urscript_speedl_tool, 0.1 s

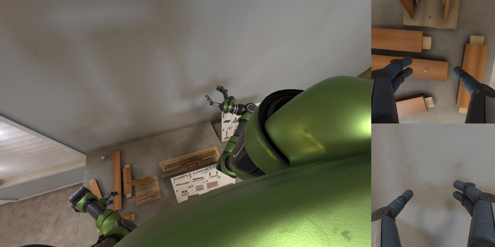R 173 578 574, -65 -15 75, 76 -12 63, 78, tips 0 -49 146, 12 47 146, -12 47 147. L -451 966 -13, 26 95 17, 29 9 -95, 80, tips 0 49 146, 12 -48 147, -12 -48 147. Base. Camera 1047, 0 85 52, 100 0 0

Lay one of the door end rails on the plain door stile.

speedl(in_tool([0.000, 0.000, 0.000, 0.00, 0.00, 0.00]), a=5) # right
rq_move(97) # right
set_thumb([0.000, 0.000, 0.000]) # right
set_index([0.000, 0.000, 0.000]) # right
set_middle([0.000, 0.000, 0.000]) # right
speedl(in_tool([-0.051, 0.194, -0.008, -0.17, -0.13, -0.07]), a=5) # left
rq_move(93) # left
set_thumb([0.000, 0.000, 0.000]) # left
set_index([0.000, 0.000, 0.000]) # left
set_middle([0.000, 0.000, 0.000]) # left
set_base([0.000, 0.000, 0.00])
